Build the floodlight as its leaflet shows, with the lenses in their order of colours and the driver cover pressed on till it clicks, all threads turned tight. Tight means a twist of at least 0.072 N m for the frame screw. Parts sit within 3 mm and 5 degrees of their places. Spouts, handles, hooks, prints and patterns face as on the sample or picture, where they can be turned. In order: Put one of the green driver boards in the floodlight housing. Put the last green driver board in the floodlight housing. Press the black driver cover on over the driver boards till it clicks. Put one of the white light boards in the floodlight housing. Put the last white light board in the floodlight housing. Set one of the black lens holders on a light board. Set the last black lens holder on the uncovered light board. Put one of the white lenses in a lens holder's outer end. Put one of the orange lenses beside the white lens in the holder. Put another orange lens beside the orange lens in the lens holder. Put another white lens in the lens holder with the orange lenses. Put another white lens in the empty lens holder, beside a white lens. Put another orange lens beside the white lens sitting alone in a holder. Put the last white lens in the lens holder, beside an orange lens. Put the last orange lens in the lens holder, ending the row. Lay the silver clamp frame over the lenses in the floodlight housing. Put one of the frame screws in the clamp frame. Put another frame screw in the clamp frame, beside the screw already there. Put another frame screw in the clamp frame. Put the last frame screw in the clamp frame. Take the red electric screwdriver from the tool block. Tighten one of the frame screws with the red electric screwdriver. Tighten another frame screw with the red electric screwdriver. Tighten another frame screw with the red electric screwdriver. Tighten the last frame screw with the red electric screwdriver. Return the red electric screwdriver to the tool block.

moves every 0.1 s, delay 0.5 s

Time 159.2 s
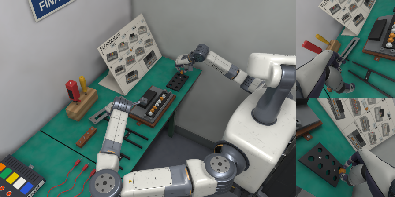C545 R550746551511597523411500545004t515532624i516559626m507544568r490541561l479540555e639728504 L469728444500600500541500409045t515494624i515413625m506457575r490460566l479461559e471682339

R473499453500497500500
R476502459500497500500
R481506468
R488507481500498500500
R495504492
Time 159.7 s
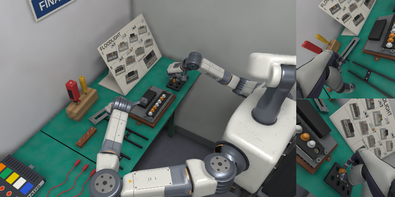C545 R537742528510597523408500540004t515532624i516559626m507544569r490541561l479540555e628733501 L469728444500600500541500409045t515494624i515413625m506457575r490460566l479461559e471682339

hold
hold
hold
R498501500499500499500
R497502500
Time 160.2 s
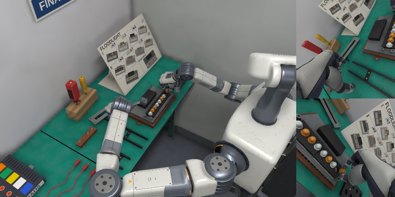C545 R526744509509597524407499536004t515532624i516559626m507544569r490541561l479540556e617737496 L469728444500600500541500409045t515494624i515413625m506457575r490460566l479461559e471682339

R497502499
R499502500t501503499i500498499m500500501r500499501l500500501
R500504500
R501506500t501503500
R500508500
